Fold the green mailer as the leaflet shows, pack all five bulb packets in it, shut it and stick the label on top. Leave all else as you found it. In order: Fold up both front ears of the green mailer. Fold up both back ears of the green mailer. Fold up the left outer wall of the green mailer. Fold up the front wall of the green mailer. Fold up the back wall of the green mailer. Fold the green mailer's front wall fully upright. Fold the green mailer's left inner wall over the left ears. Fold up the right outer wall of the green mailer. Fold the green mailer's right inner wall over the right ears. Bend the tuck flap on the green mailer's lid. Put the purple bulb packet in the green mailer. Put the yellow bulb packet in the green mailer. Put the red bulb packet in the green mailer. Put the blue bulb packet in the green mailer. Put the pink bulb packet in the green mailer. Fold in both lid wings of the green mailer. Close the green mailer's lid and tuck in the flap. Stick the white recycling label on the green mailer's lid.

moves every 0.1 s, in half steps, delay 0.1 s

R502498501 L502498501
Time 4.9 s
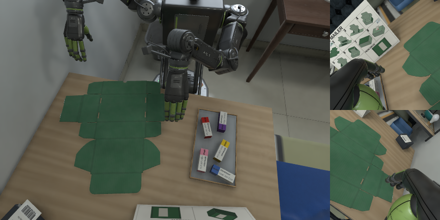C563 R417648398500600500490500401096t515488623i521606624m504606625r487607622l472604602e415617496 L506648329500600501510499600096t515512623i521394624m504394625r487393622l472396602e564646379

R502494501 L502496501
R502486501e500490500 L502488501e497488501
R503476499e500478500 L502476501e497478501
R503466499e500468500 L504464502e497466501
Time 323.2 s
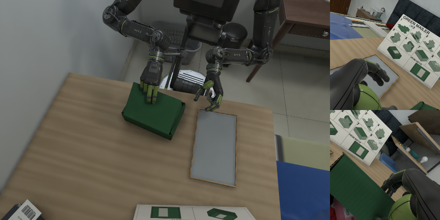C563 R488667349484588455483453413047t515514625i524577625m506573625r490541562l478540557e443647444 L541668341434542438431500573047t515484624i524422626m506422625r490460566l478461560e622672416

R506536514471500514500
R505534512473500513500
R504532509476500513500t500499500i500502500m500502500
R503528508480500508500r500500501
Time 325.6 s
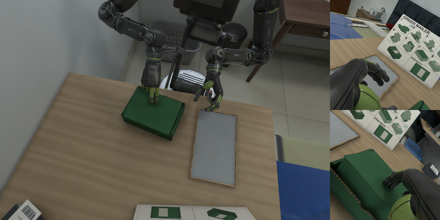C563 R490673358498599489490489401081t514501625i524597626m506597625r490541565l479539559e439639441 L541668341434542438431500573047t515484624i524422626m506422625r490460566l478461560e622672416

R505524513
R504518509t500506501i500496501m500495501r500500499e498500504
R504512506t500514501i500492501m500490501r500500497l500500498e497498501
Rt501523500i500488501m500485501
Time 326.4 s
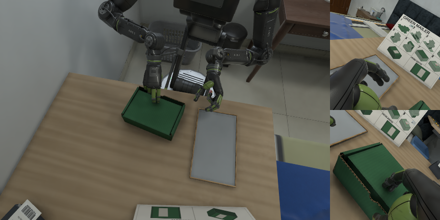C563 R491678361500600492493492401064t516512626i524592626m506590625r490540564l479539558e439640443 L541668341434542438431500573047t515484624i524422626m506422625r490460566l478461560e622673416

Ri500502500m501507501r500500501l500500501
R498500499t500501499i500495500m501499500
R498478499m500497501
R497454501500500500500t500509500i500490500m500495500
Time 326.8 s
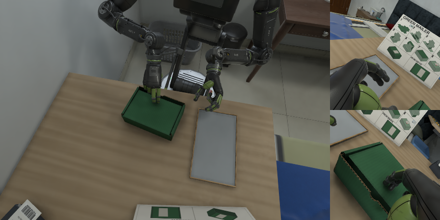C563 R491678362500600492493492401079t515499625i524595625m506592625r490540566l479539559e438640443 L541668341434542438431500573047t515484624i524422626m506422625r490460566l478461560e622673416

R487440507494498499500t500505500i500495500m500495500
R473442518488494501500t500510500i500490500m500490500
R453446532479492501500t500509500i500495500m500495500
R437450542471488499500t500509500i500490500m500491500
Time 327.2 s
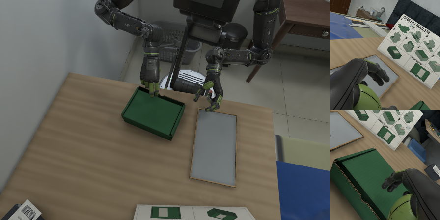C563 R487667364499599487496487401059t515509624i524583625m506583625r490540566l479539559e432634449 L541668341434542438431500573047t515484624i524422626m506422625r490460566l478461560e622673416

R428452547467486499500t500504500i500495500m500495500
R428454547467486499500t500508500i500490500m500490500
R429454545468488497500t500509500i500495500m500495500
R435458541470488498500t500503500i500495500m500495500
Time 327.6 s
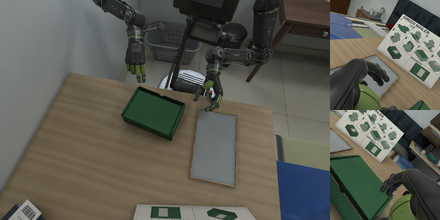C563 R474658371502594466504466406045t515516624i524576625m506576625r490540566l479539559e424628470 L540668341434542438431500573047t515484624i524422626m506422625r490460566l478461560e622673416

R463472526480492499500t500503500i500497500m500497500
hold
R503498499t500510498i499495499m500495499r500500498l500500498
Rt500504499i500498499m500498499r499500500l501500500
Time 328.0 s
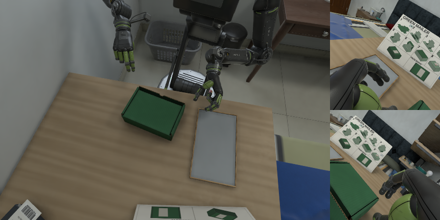C563 R465652377505588453509453412033t515522625i524570625m506571625r490540566l479539559e421619486 L540668341434542438431500573047t515484624i524422626m506422625r490460566l478461560e622673416

R497498496t499500500i500501500m499500500r500500501l500500501 L502496501t500498500i500501500
R478494478497510501500m500502501l500500501 L502480501i500502500m500502500
R457490456495520502500e501512471 L502462501i500501500m501500500
R446488446495524502500t500499500e502516465 L502452501t500495500i500503500m500502500l500500499
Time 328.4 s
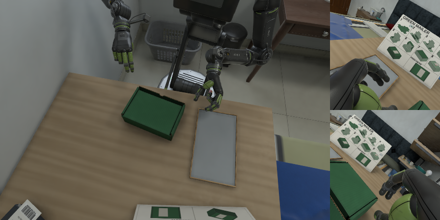C563 R463651374503588452507452412030t515524624i524569625m506570625r490540566l478539560e421620485 L540667341434542438431500573045t515483624i523423626m506422625r490460566l478461560e621673415

R445486444493524501500 L503450499t500497500i500504500m500504500l501500500
R445488444493524501500 L503454499t500496500m500503500
R444488446493524501500 L502452501i500503500m500504500e484496479
R444486446492524503500 L503452504t500497500i500502500m500501500e483494476
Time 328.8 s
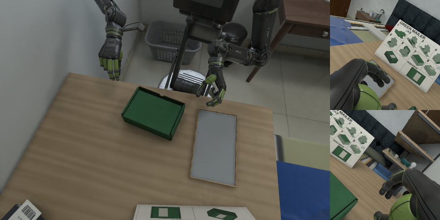C563 R450649362495586449491448415032t515524624i524570625m506570626r490540566l478539560e422624477 L540657341434542438431500573038t515479624i523427626m506426625r490460566l479461559e618672412

R447486445492524503500 L504452502t501492499i500505499m500504499r500500498l500500498e480494477
R449486446493526501500 L504452502t500499500i500502500m500501500r500501500l500501500e478496478
R451486451495524502500 L502454501t500494499i500505499m500504499r500500499l500500499e476496477
R470492470496514503500 L502472501t499503500i500499500m500501500r500500501l500500501
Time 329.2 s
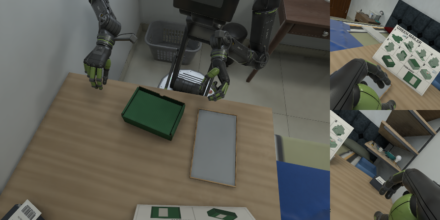C563 R436646349483583446475444421032t515524624i524570625m506570626r490540566l478539560e425630465 L540646341434542438431500573029t516474624i523431625m506429625r490460565l479461559e613671406

hold
R502496501 L504496502m500500501
Lt500501501
hold
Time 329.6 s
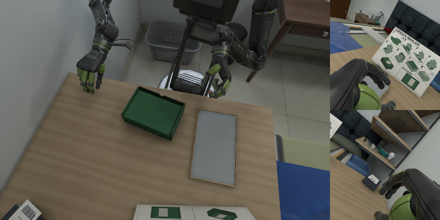C563 R433646346480582446472443423032t515524624i524570625m506570626r490540566l478539560e426630463 L540643341434542438431500573031t515476624i523430625m506430625r490460566l479461559e612671405

hold
hold
hold
hold
B500499502
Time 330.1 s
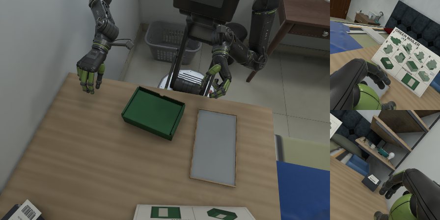C563 R433646346480582446472443423032t515524624i524570625m506570626r490540566l478539560e426630463 L540643341434542438431500573031t515476625i523430625m506430625r490460566l479461559e612671405

B501497509
B501494519
B502490529
L500498500 B502487539
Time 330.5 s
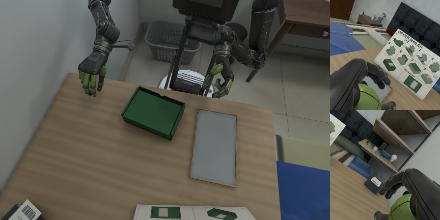C563 R437646340483582445476443421032t515524624i524570625m506570626r490540566l478539560e424630457 L545644341437542434428500569031t515476625i523430625m506430625r490460566l479461559e613671409

B503484548
B504482555
R501498503 B505480562
B505478569
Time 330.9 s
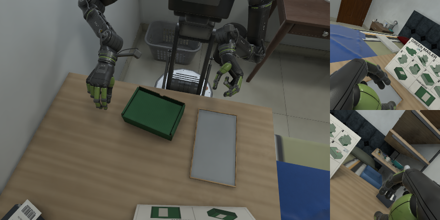C563 R448646327491582443487443419032t515524624i524570625m506570626r490540566l478539560e420630444 L555643342447542426419500559031t515476625i523430625m506430625r490460566l479461559e613671417

B505476574
B506474577
B506473580
B506473582
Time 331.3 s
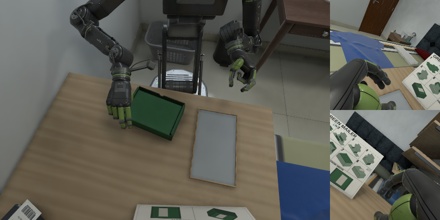C563 R474646307505582443508443418032t515524624i524570625m506570626r490540566l478539560e418630410 L574643348467542415407500536031t515476625i523430625m506430625r490460566l479461559e611671437

B506474582
B506474580
B506475577
B506476573
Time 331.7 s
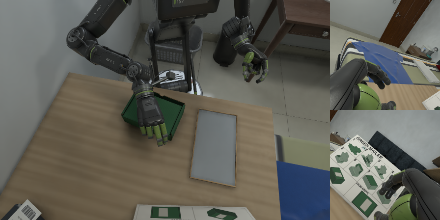C563 R499646296517582445525443422032t515524624i524570625m506570626r490540566l478539560e421630388 L588643357486542410401500516031t515476625i523430625m506430625r490460566l479461559e607671449

B505477568
B504479562
B504482555
B503485547
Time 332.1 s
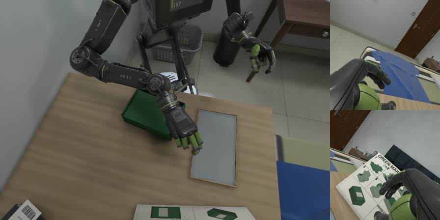C563 R524646290528582450540443428032t515524624i524570625m506570626r490540566l478539560e430630364 L599643367504542409400500496031t515476625i523430625m506430625r490460566l479461559e599671462

B502488538
B502491529
B502494519
B501497509
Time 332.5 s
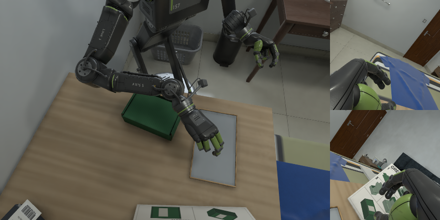C563 R539646289533582453548443433032t515524624i524570625m506570626r490540566l478539560e438630350 L604643374514542410401500485031t515476625i523430625m506430625r490460566l479461559e593671470

hold
hold
R455494496498510499500
R409492486497520496500
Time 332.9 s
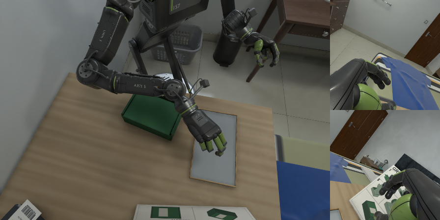C563 R536646288532582452546443432032t515524624i524570625m506570626r490540566l478539560e436630350 L605644374514542410401500485031t515476625i523430625m506430625r490460566l479461559e593671470

R386492482496524496500
R387492484496524496500
R392492484495524497500e432462533
R393492482495524497500e439456532
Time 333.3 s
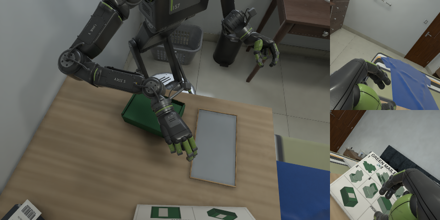C563 R514644284526579445533439428032t515524624i524570625m506570626r490540566l478539560e424626356 L604643374514542410401500485031t515476625i523430625m506430625r490460566l479461559e593671470

R393492482495524497500e444450532
R392492484496524496500
R390490483496526496500
R390492483496526498500
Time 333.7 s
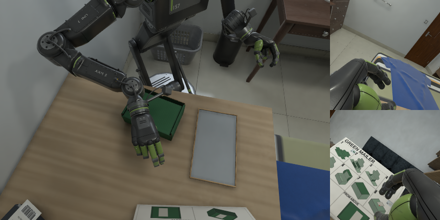C563 R491643280519577438518436426032t515524624i524570625m506570626r490540566l478539560e411615363 L604643374514542410401500485031t515476625i523430625m506430625r490460566l479461559e593671470

R393492482496524498500
R393492482495524497500
R392492484496524496500
R392492484497524496500
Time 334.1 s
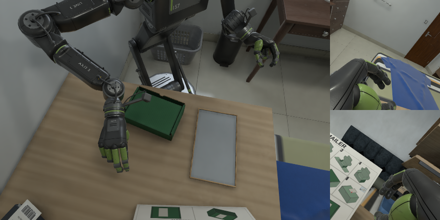C563 R464641275508574433501433426032t515524624i524570625m506570626r490540566l478539560e403597370 L604643374514542410401500485031t515476625i523430625m506430625r490460566l479461559e593671470

R390492483496526498500
R391492482495526497500
R393492482496526496500
R393492482496524496500
